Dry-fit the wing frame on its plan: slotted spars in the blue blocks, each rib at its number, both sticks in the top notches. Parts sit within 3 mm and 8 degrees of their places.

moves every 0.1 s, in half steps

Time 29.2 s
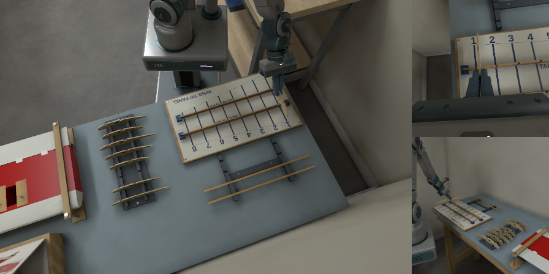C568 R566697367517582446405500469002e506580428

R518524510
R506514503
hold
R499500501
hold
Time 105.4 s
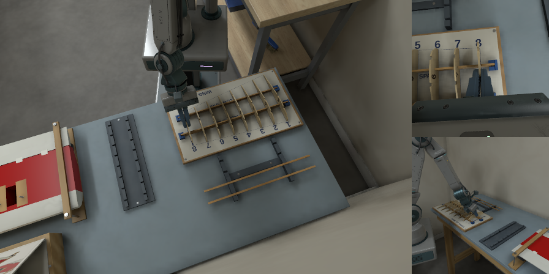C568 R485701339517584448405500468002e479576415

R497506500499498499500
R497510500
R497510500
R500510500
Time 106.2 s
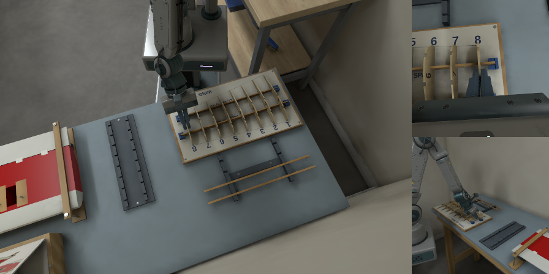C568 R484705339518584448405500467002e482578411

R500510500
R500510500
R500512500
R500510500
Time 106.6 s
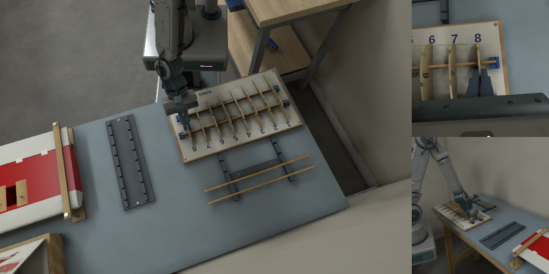C568 R484707339518584448405500467002e483579408

hold
hold
R500502500500500500518
hold
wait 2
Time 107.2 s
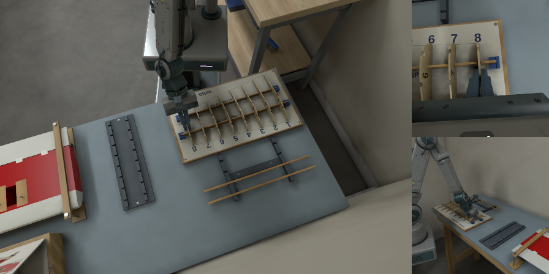C568 R484707339518583448405500468002e484579408

hold
hold
hold
hold
R500484500
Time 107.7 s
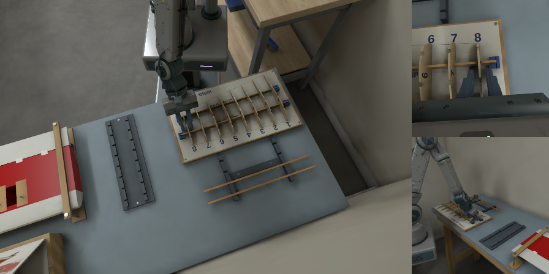C568 R484708339518583448405500468020e484580408

R500468500500502500500
R503450497500504500500
R510444490500510500500
R520446477499518501500
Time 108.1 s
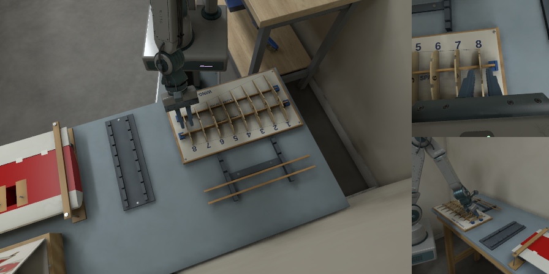C568 R485699339516583447404500471020e478576417

R528458472497526503500
R535472470497528503500
R537482471499528501500
R535486470496530501500
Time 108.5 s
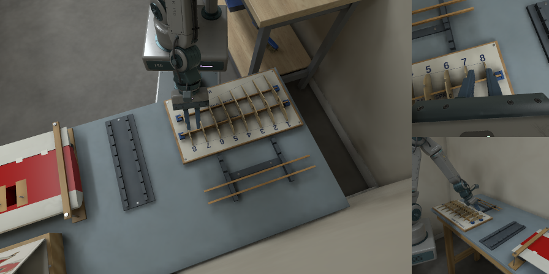C568 R492693333505583444401499489020e484575421

R536488463496536501500
R545490460494538503500
R546492459494540503500
R546494459494540503500e605544499
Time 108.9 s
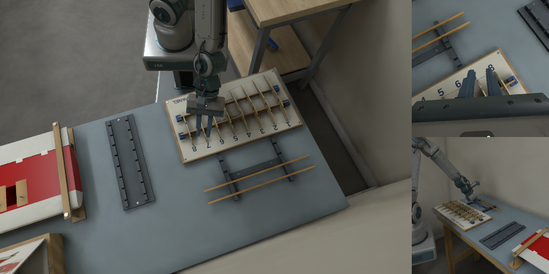C568 R500690325489581442401497515020e504581422

R548496460494542503500
R546500461496540504500
R546500461497540503500
R545498463496540501500
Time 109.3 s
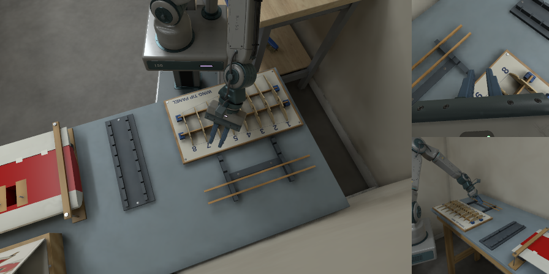C568 R510690317471579446410496543020e522591420

R545498463494540503500
R548500463494540503500
R546500461494540503500
R545500463496540501500
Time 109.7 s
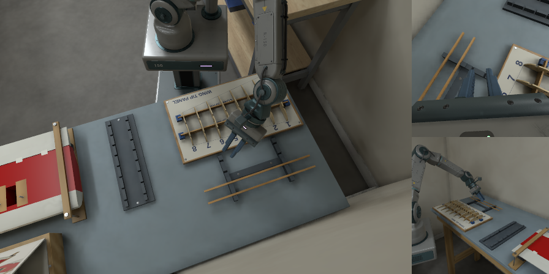C568 R519690310455577454426497567020e534604414

R546498464496540501500
R546498464496540501500
R546498464496540504500
R544498467496538504500e519586438
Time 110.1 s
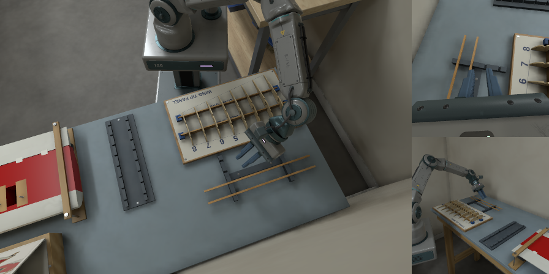C568 R529690302442575467448498585020e541619403

R539500471496532501500
R531500477497526500500
R521498484497518500500
R513498490499510501500
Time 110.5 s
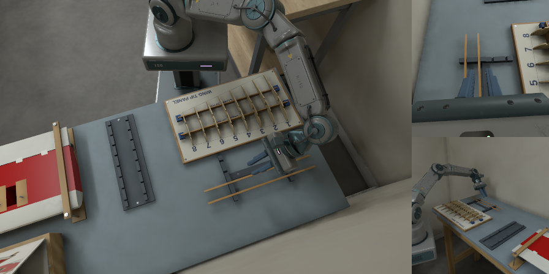C568 R536690297436573477466499594020e541632392

hold
R501500499500502500500
hold
hold
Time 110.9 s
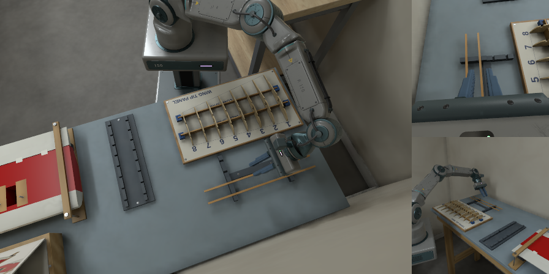C568 R537690297435573479468499595020e541634390

R504510501500500497500
R509520503501500493500
R516536504504500490500
R520546506504500487500
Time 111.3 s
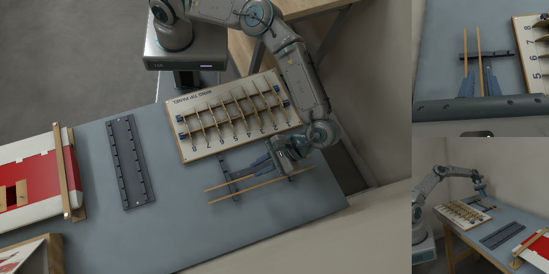C568 R538694297438576480468499595020e541635389

R524556507504498487500
R521556507504500487500
R514552506503500491500
R507544501500500494500
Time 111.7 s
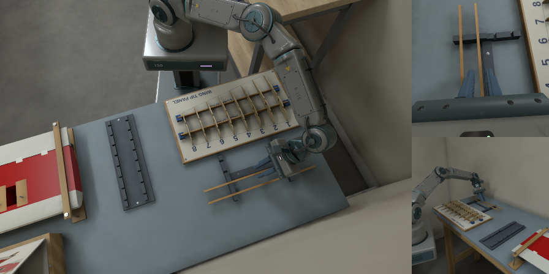C568 R542705299444581482468499595020e541637388

R504534501
R501522501
hold
R500504500
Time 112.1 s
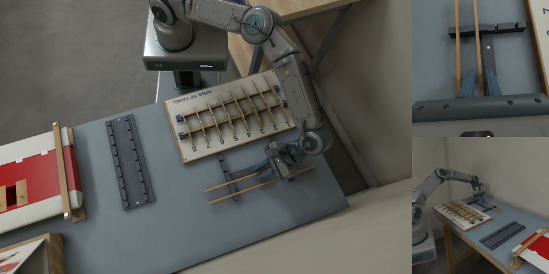C568 R543710299445582481468500595020e541639388

hold
R499500499500500500480
hold
hold
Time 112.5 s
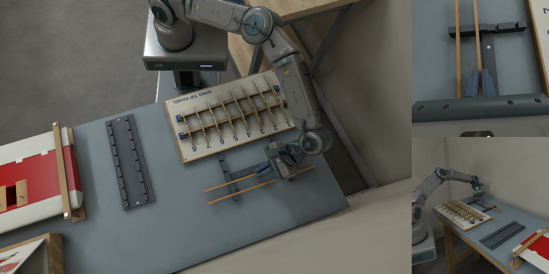C568 R543710299445582481468500595005e541639388

hold
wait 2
R500488500e503500503
R500474503
R497458509
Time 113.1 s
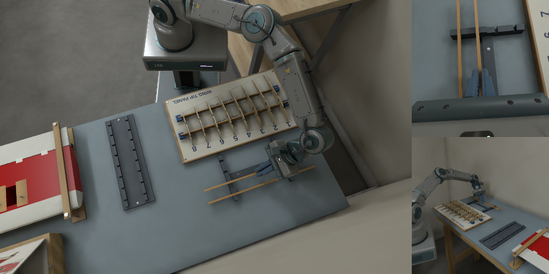C568 R543707299445582481468500595005e542638389

R493450518
R486450540
R478460565
R471472586e511424583
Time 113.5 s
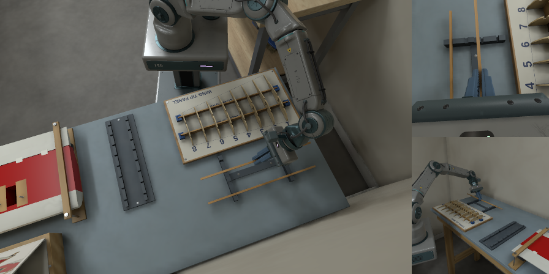C568 R540698309446582481467500595005e542627397

R465484598e509430590
R464494602e504436590
R465498604503500500500e498442585
R465498604
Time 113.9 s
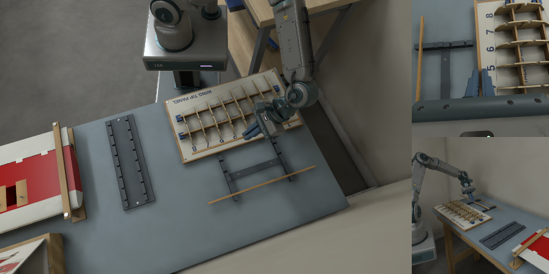C568 R533696329446582481467500594005e543613416

R465500604
R465502601
R468506595
R472512579e489476557
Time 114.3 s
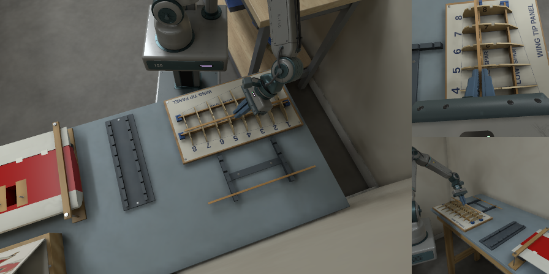C568 R527697347446582481467500594005e539603431

R478516562
R488520538
R494518517
R499512504
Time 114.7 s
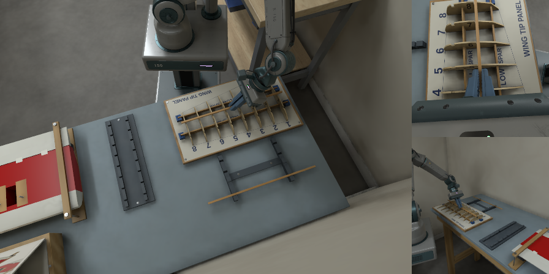C568 R523701356445582482468500595005e538601437

hold
hold
hold
R500502497
R500504497499500501500
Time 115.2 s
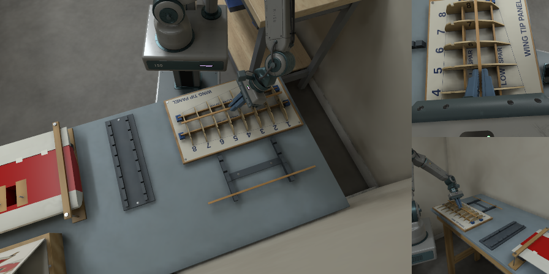C568 R523701356445582482468500595005e539601437

R500508497
R501508499
R500508500
R500508500
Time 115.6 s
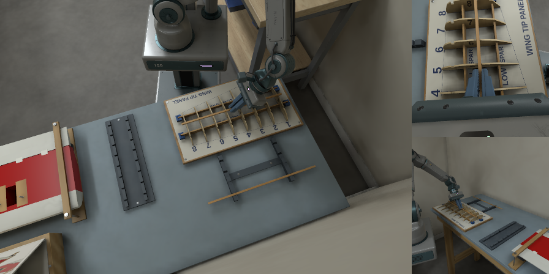C568 R524703356445581481467500595005e540603436

R499510501
R500510500
R500506500
R500502500
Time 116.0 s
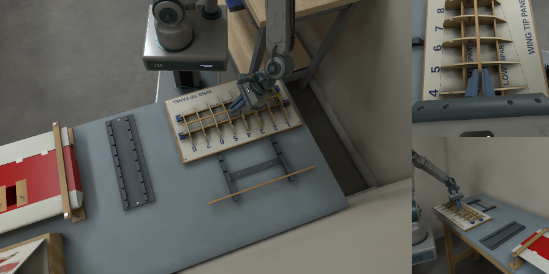C568 R524704356445581481467500595005e541604436

hold
hold
R500500500500500500510
hold
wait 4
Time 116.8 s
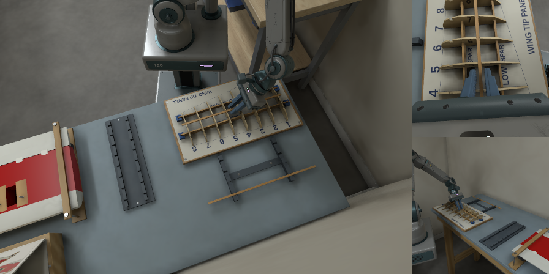C568 R524704356445581481467500595015e541604436

R499486499
R499470499500500500505
R501454493
R504448482e487486502
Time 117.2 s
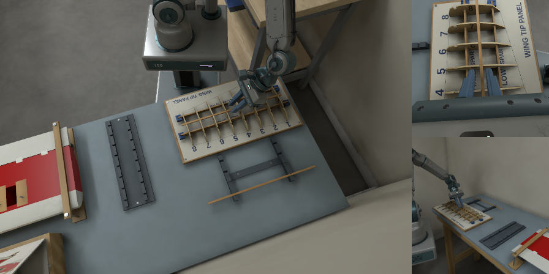C568 R524698355445581481467500595020e538601437

R510452453500500503500
R516462426499500504500
R523476402497500506500
R526486391497500506500
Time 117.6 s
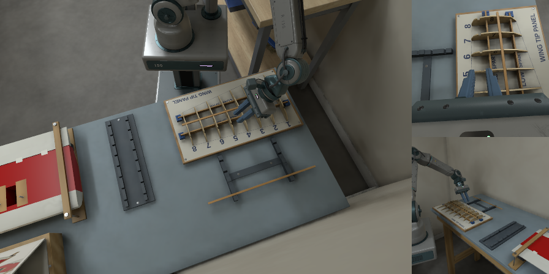C568 R528691339443580480468500595020e539604429

R527492384499500507500e526564414
R526496382497500506500e522570409
R527498384497500506500e513574407
R526498385497500506500
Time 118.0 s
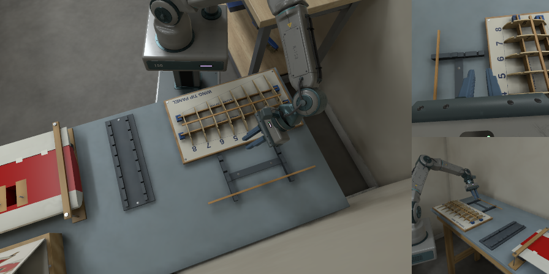C568 R533690318439577480468499595020e544617410

R527500384497500506500
R525500387497498506500
R522498401496498504500
R519498418496500504500
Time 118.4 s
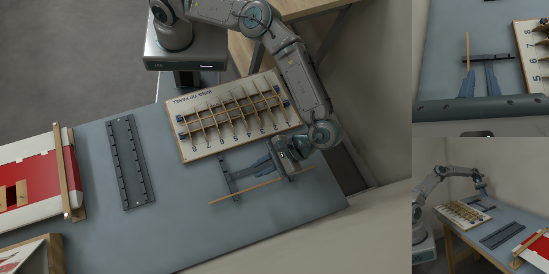C568 R538690294436574479468499595020e540634388

R515498442
R510502462
R504498482
hold
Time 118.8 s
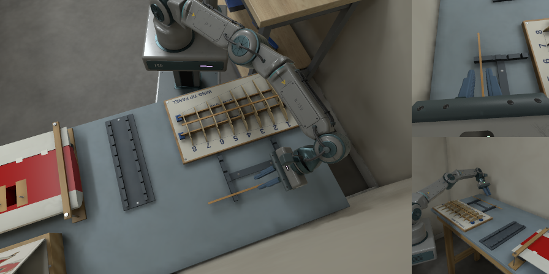C568 R540690287435573478468500595020e533647376

hold
R501500501
hold
hold
R504510501
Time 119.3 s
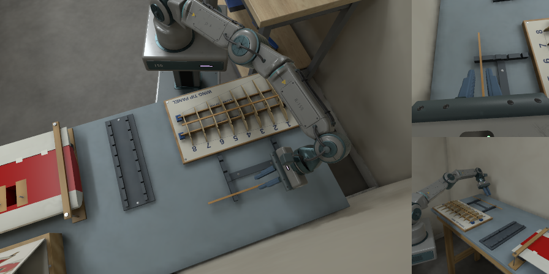C568 R540690287435573478468500595020e533647376

R510522504501500496500
R517538506503500491500
R521546507504498487500
R523554508504498487500
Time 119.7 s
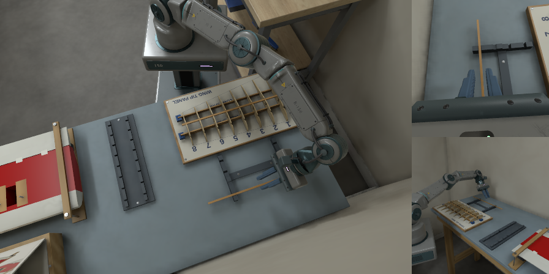C568 R544698288440578479467500594020e533649376

R520554508503500489500
R514550506503500491500
R507542501
R503532500
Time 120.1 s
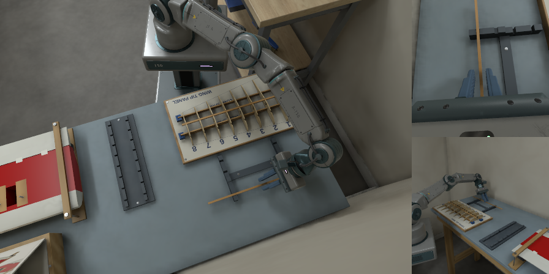C568 R546707289444581481467500594020e535651376

R500524500
hold
hold
hold
R500500500500500500480
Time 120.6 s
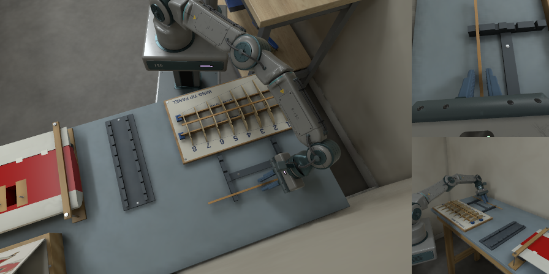C568 R546710289444581481467500594020e535652376

hold
hold
hold
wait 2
R499484501
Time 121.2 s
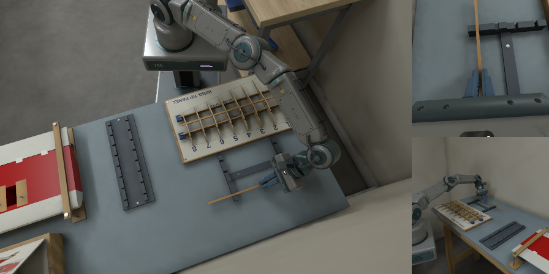C568 R546710289444581481467500594005e535653376

R499468501
R496452510
R492450523e520446537
R485452550e536416569
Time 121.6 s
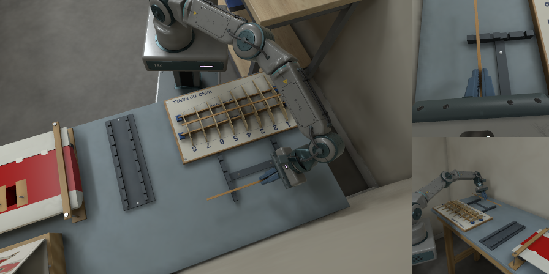C568 R545701292444581480467500594005e536645380

R477464572e540404593
R470476594
R464488605
R461496613
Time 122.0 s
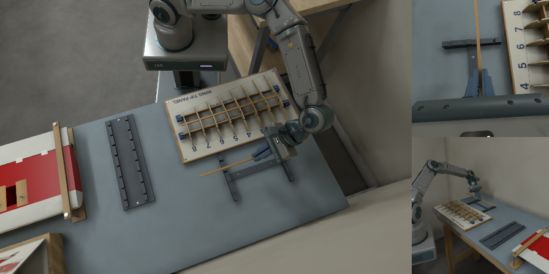C568 R539696311444581480467501594005e543625400

R460498615e508428600
R463502612e502440595
R465504609501502501500e495448588
R468510595e493458572
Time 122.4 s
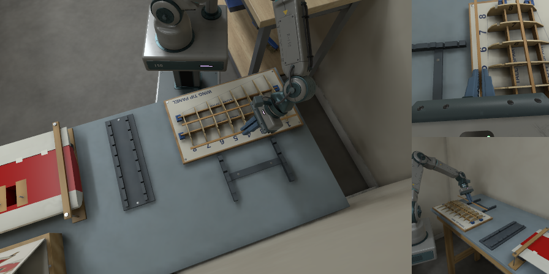C568 R531697334444581480467500595005e543612420

R474514578
R483520551
R492522526
R497516509
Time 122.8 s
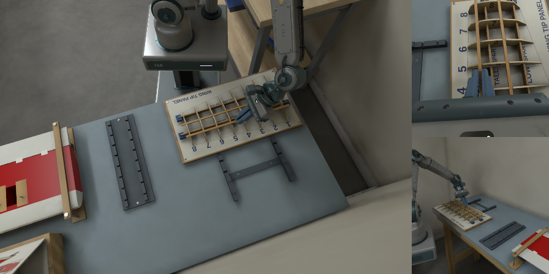C568 R528700343444580481468500595005e543608428

hold
hold
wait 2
R499502499
R499506499
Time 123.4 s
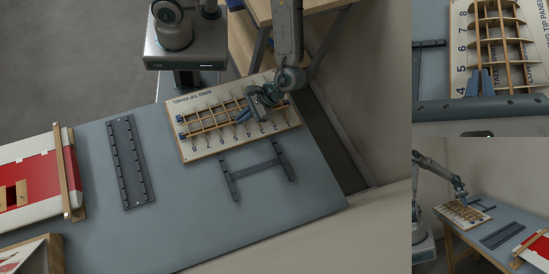C568 R528701343444580481468500595005e543608428

R499508499
R500508500
R500508500
R500510500
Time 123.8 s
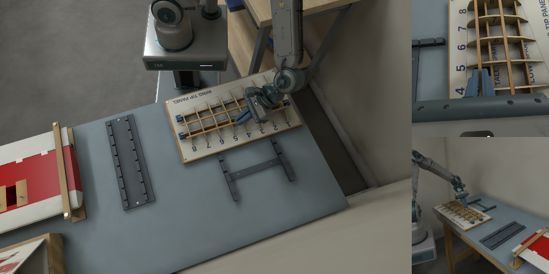C568 R528703343444581481468500595005e543609427

R499510501
R499510499
R499506499
hold
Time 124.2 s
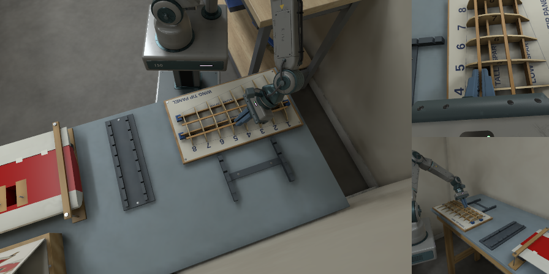C568 R528704343443580481468500595005e544610427

hold
R500500500500500500500
hold
hold
hold
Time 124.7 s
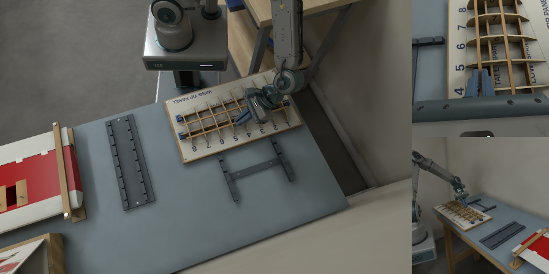C568 R528704343443580481467500595005e544610427

R499500499500500500510
hold
hold
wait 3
R500488500
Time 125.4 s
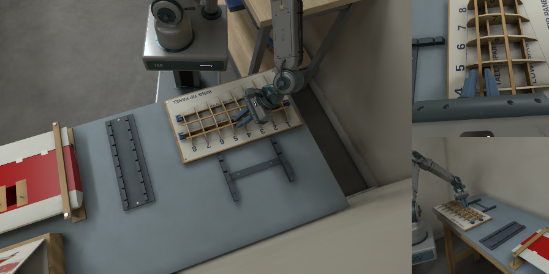C568 R528704343443580481467500595015e544610427

R500472500
R500446503
R501434504
R501452504e475468506
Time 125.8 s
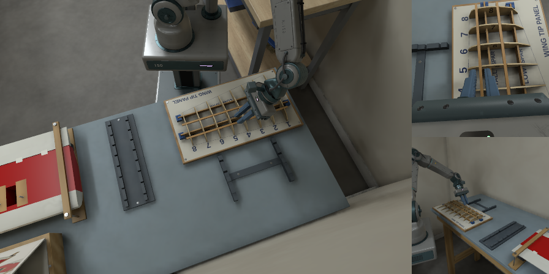C568 R528695343443580481467500595015e540605429

Re477478492
R500496500500500500540e479480485
R507466510499496501540e473470504
R514424525499494501540e466460531
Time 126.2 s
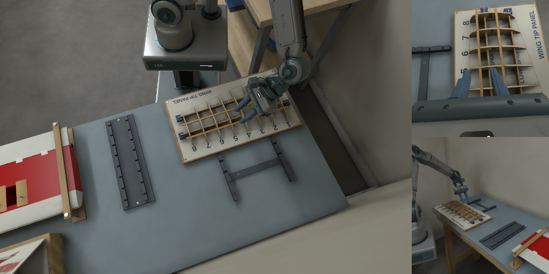C568 R529691344443580480467500594051e536599428

R524402544499492504540e461456551
R532404554497490506540
R537412559497488509500
R540416565496488510500
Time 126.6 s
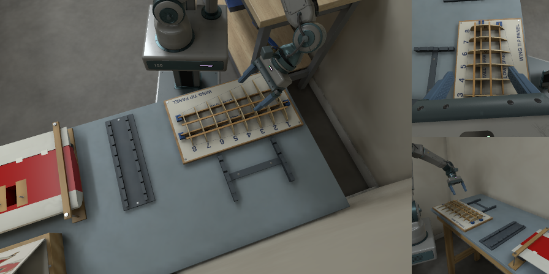C568 R535671354442578474460500592100e527591439

R540418568496488510500
R542418569496486507500e466478551
R540418568496486507500
R542420566497488509500
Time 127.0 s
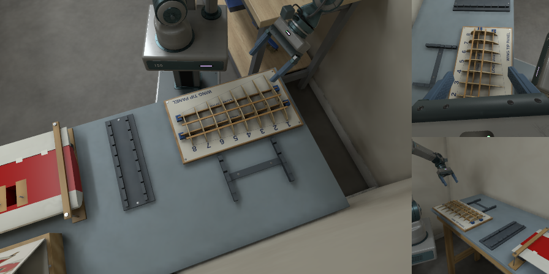C568 R544654368441573466451501587100e520586449

R536430558497490509500
R529442548497490506500
R520458534497492506500
R513472524
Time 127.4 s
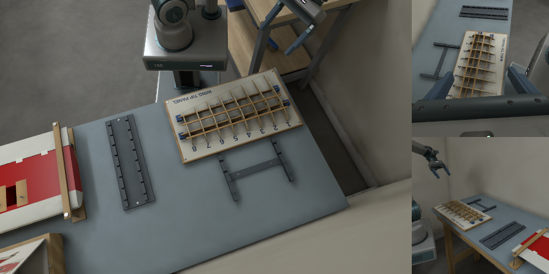C568 R550642378441570460445500583100e515583453

R509488511
hold
hold
hold
